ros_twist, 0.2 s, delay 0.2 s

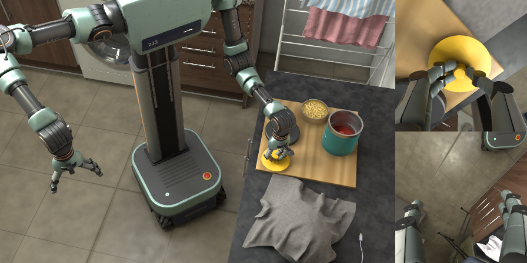R 424 -490 319, 0 0 -100, 0 100 0, 126, tips 0 -75 146, 12 74 147, -12 74 147. L 508 241 40, 0 0 -100, 0 -100 0, 15, tips 0 16 146, 12 -16 147, -12 -16 147. Base. Camera 1257 -454 1525, -54 26 -80, 46 89 -3

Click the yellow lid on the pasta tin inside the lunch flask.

right_twist: {linear: {x: 0.000, y: 0.000, z: 0.000}, angular: {x: 0.00, y: 0.00, z: 0.00}}
right_gripper: {position: 0.126}
right_thumb: {thumb_x: 0.000, thumb_y: 0.000, thumb_z: 0.000}
right_index: {index_x: 0.000, index_y: 0.000, index_z: 0.000}
right_middle: {middle_x: 0.000, middle_y: 0.000, middle_z: 0.000}
left_twist: {linear: {x: 0.003, y: 0.002, z: 0.017}, angular: {x: 0.00, y: 0.00, z: 0.00}}
left_gripper: {position: 0.000}
left_thumb: {thumb_x: 0.000, thumb_y: 0.000, thumb_z: 0.000}
left_index: {index_x: 0.000, index_y: 0.000, index_z: 0.000}
left_middle: {middle_x: 0.000, middle_y: 0.000, middle_z: 0.000}
cmd_vel: {linear: {x: 0.000, y: 0.000}, angular: {z: 0.00}}
